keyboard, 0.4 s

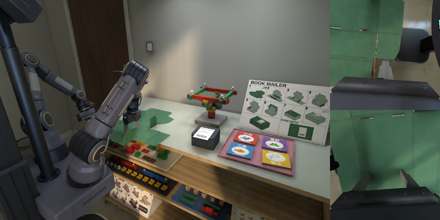R -227 563 1108, -14 99 9, 56 0 83, 86. L -487 575 1163, 31 93 -21, -56 0 -83, 0. Base. Camera 579, -2 37 93, 100 4 0

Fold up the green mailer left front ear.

L> d10 f9 s8
